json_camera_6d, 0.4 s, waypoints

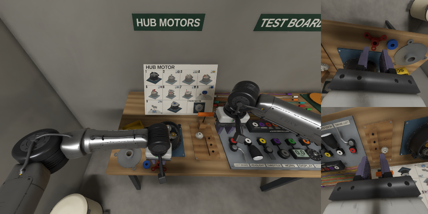R 252 87 510, 0 70 72, -100 -1 0, 28. L -6 221 541, 0 69 72, -100 -4 4, 30. Base. Head 0 46. Camera 611, 0 -70 -72
{"right": {"position": [0.252, 0.087, 0.510], "rotation": [-0.007, 0.718, -0.696, -1.000, -0.006, 0.004], "gripper": 0.028}, "left": {"position": [-0.006, 0.221, 0.541], "rotation": [-0.061, 0.719, -0.692, -0.998, -0.045, 0.042], "gripper": 0.030}, "base": [0.000, 0.000, 0.000], "head": [0.000, 0.801]}

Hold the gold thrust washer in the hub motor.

{"right": {"position": [0.252, 0.087, 0.510], "rotation": [-0.007, 0.718, -0.696, -1.000, -0.006, 0.004], "gripper": 0.028}, "left": {"position": [-0.001, 0.168, 0.530], "rotation": [-0.326, 0.677, -0.660, -0.945, -0.233, 0.227], "gripper": 0.030}, "base": [0.000, 0.000, 0.000], "head": [0.000, 0.800]}
